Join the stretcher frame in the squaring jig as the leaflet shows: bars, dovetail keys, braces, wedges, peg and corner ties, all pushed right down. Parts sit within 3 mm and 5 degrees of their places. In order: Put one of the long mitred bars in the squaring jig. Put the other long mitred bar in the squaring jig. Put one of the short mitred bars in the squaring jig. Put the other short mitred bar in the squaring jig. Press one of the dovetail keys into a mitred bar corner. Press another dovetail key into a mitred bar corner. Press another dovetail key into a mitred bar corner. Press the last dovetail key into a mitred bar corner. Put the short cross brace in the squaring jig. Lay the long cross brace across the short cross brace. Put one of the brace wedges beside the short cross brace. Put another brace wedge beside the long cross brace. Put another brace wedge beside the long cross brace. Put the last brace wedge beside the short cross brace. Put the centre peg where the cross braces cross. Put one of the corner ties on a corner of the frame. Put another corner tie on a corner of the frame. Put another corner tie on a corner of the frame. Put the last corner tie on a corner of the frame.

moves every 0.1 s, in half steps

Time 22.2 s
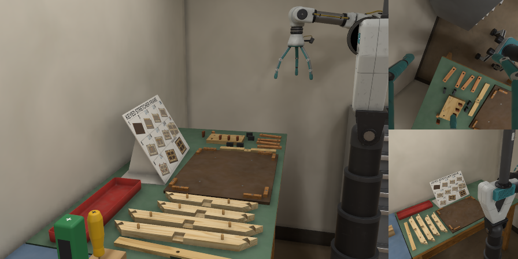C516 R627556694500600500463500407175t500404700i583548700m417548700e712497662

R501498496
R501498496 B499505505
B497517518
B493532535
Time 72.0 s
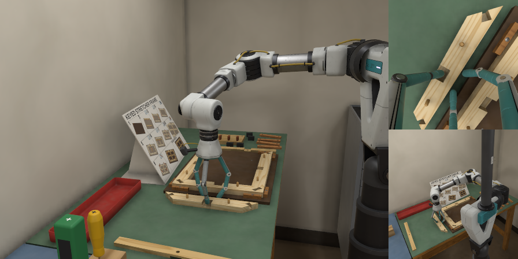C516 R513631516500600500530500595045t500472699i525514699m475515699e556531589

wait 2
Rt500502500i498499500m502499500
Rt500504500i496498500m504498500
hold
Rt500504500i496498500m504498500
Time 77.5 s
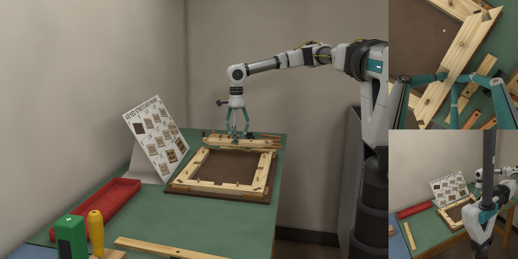C516 R548617629501600495528504596017t500480699i508509697m491509697e634526644

R503528504i499494499m501494499
R504516499
R502504496
hold
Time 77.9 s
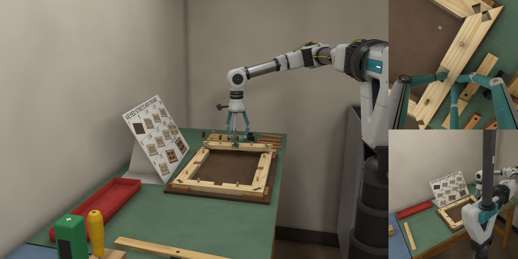C516 R548622631501600496528504596017t500480699i508509697m491508697e634526644

hold
R502504496493498505500
R502510496489498509500
R502514496
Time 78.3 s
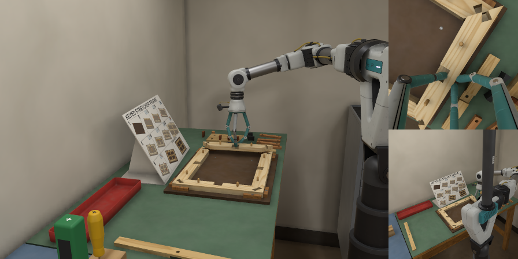C516 R548623630499600493527507596017t500480699i508508697m491508697e635527644

R501512494i500493499
R499510492498500502500
R499508490
R501512492i497495499m502496499
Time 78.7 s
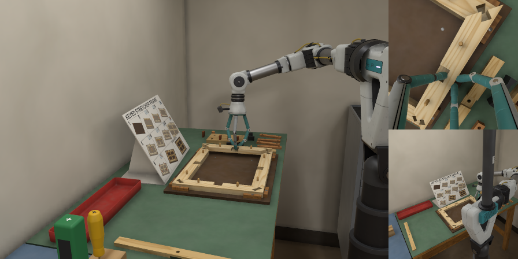C516 R548625629497600491527510596017t500480699i509508697m491508697e636527644

R501516494
R500516498
R502510500
hold
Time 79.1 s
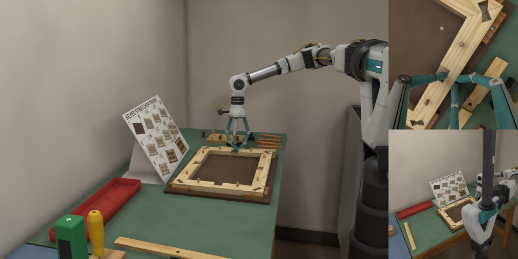C516 R548628629497600490527510596017t500480699i508509697m491509697e635528644

hold
hold
R502498498t500504499i499497500m501498500
Rt500501500i500500501m500500501
R502498498t500499500i501500500m499500500
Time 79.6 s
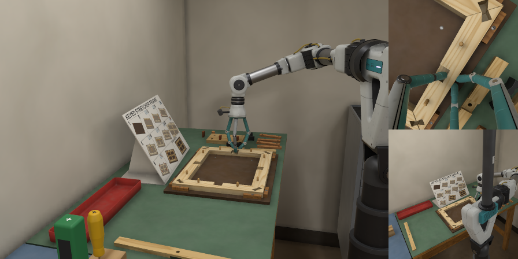C516 R548628629497599490527510596018t500479699i508509697m491509697e635528644

Rt500499500i502501500m498501500
R502498498t500498499i503501499m497501499
Rt500498500i503502500m497502500
Rt500493500i510504501m491504501
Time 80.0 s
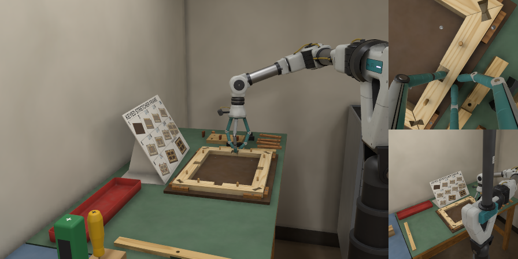C516 R548629629497599490527510596025t500476699i511510697m488510697e635528644

Rt500495500i511504502m490504502
Rt500498500i510503502m491502502
Ri505501501m495501501
R502488496
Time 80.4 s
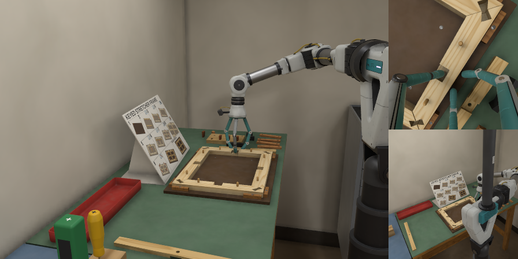C516 R548629629497599490527510596041t500472699i523514699m477513699e635528644

R502474498i501500500
R502450498500502500500
R504426502500504500500
R509422521502514500500t500504500i496497500m503498500
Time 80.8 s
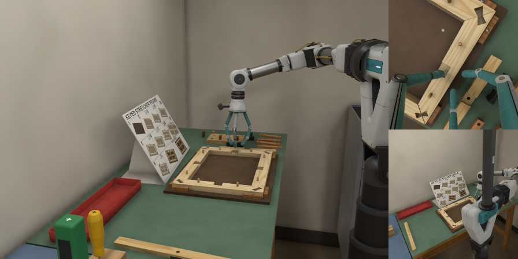C516 R548622629497599490528510596042t500473699i523514699m477514699e637527644

R520438553502530498500
R530464584504548499500t500505500m503498500
R538484603504558497500t500504500i496498500m503498500
R541494612504564497500t500504500m503498500
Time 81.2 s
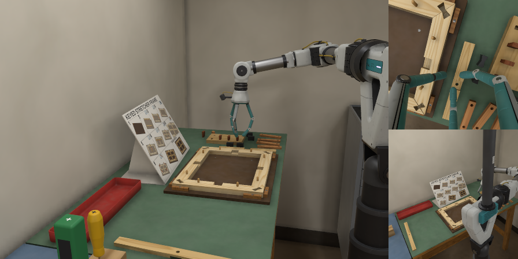C516 R552615641496600493549508587031t500478699i519511699m481511699e643526644

R540496614504564497500t500503500m503498500
R540496614504566497500t500503499i496498499m503498499
R540496614504564497500t500507498i491495497m508495497
R540496612504564497500t500501500i499499500m501500500
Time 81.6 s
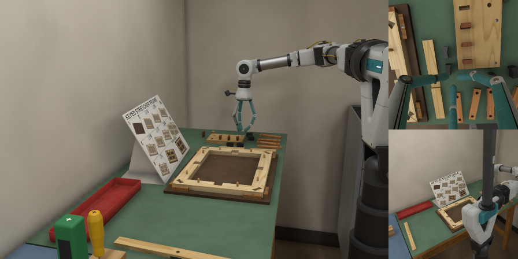C516 R559614664496600497580505559016t500485698i511507697m487507697e648526644

R540496614504564497500t500503499i497498499m504498499
R540496614502566496500t500496501i505503502m496502502
R538496614503566494500t500497501
R537498609503564494500
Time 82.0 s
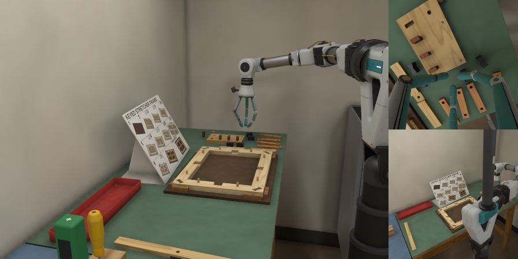C516 R566614684498600499597502525023t500482699i515509699m485509699e647526644

R535498605503560494500
R531506591502552496500
R526522570502540498500e458506501
R517536542502524498500e464504502
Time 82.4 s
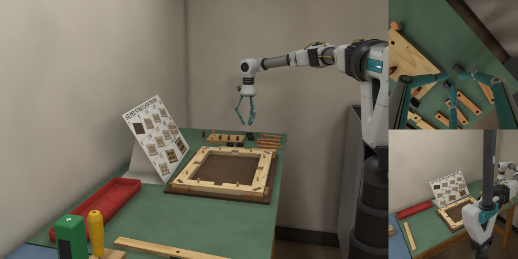C516 R570616698500600499600500498024t500481699i515509699m484509699e641527644

R510540519
R503530504502504500500
hold
hold
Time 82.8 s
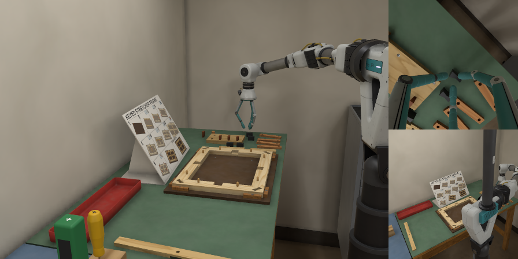C516 R571622701500600499600500492024t500481699i515509699m484509699e639527644

hold
hold
R503512494
R503526492502500500500
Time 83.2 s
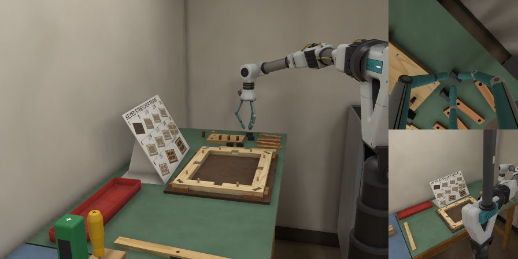C516 R571623701500600500600500492024t500481699i515509699m484509699e639527644

R503538492
R503536492
R503528494
R503518494
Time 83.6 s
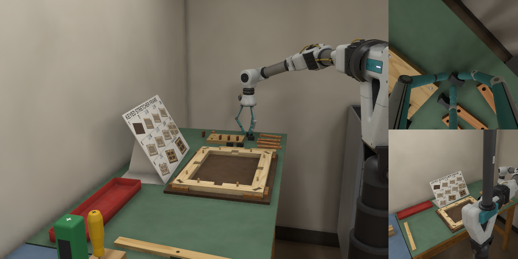C516 R571630700500600500600500492024t500481699i515509699m484509699e638528644

R502508496
hold
hold
Rt500502500i498499500m502499500
Rt500504500i496497500m504498500
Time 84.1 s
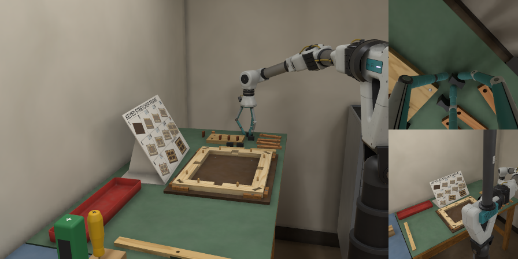C516 R571631700500600500600500492022t500482699i515509699m485509699e637529644

R503496494t500504500
Rt500504500i496497500m504498500
Rt500504500i496498500m504498500
Rt500504500i496498500
Rt500501500i499499500m501500500
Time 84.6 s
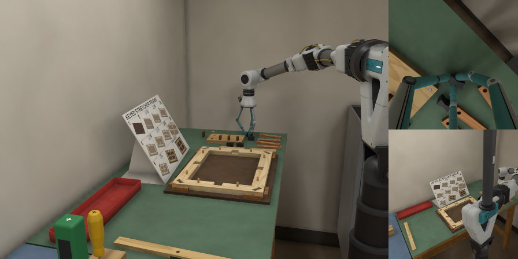C516 R571631700500600501600500492012t500488700i510506700m489506700e637529644

Rt500505498i492496497m507496497
Rt500510496i486492494m513492494
Rt500513495i482490492m517490493
hold
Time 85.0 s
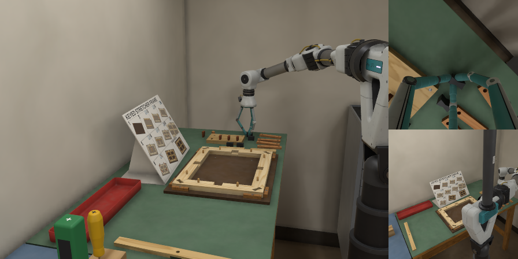C516 R571631700500600500600500492009t500489699i509505699m490506699e637529644

R502494496
R502492496m516491493
R502486496
R503480494
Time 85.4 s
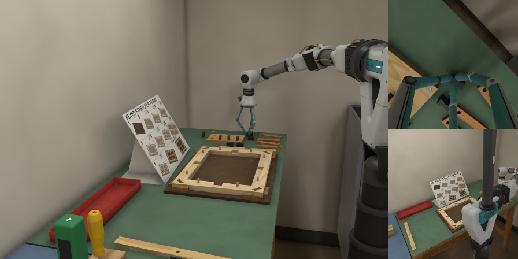C516 R571630700500600500600500492009t500489698i509505699m490506699e637529644

R503470494
R503462494
R500446496
R502434496
